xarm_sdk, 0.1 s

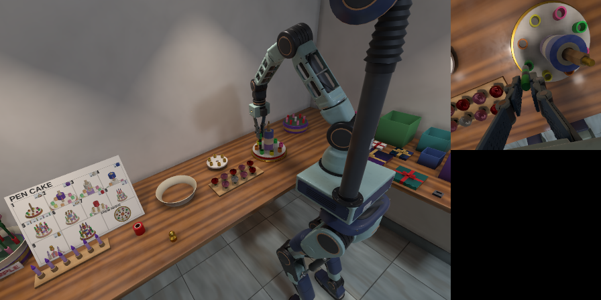R 513 -30 164, 0 -1 -100, -17 -99 1, 15. Base. Camera -317 709 773, 73 -44 -53, -57 -82 -11
arm.set_servo_cartesian([512.9, -30.2, 163.7, 179.7, -0.3, -9.7])
arm.set_gripper_position(92)
base.move(0.0, 0.0, 0.0)

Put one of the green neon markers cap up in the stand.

arm.set_servo_cartesian([512.3, -31.5, 162.9, 179.7, -0.3, -9.7])
arm.set_gripper_position(41)
base.move(0.0, 0.2, 0.0)
